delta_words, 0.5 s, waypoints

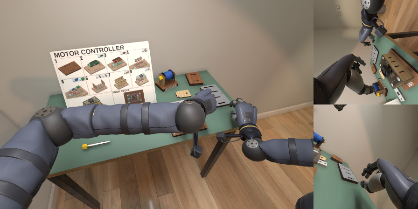R 334 487 448, 13 64 75, 11 -77 63, 13, tips 15 33 124, 23 61 125, 6 61 125, -10 40 66, -22 39 59. L 136 390 383, -20 61 77, -97 1 -26, 50, tips 15 -3 124, 15 -91 126, 6 -44 74, -10 -41 66, -22 -39 59. Base. Head -14 46. Camera 559, 0 71 70, 100 0 0

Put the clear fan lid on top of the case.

R right 0 close 1t500500500i500500500m500500500r500500500l500500500 L left 1 down 3 near 34 tipaway 0 open 1t500501500i500500500m500500499r500500500l500500500
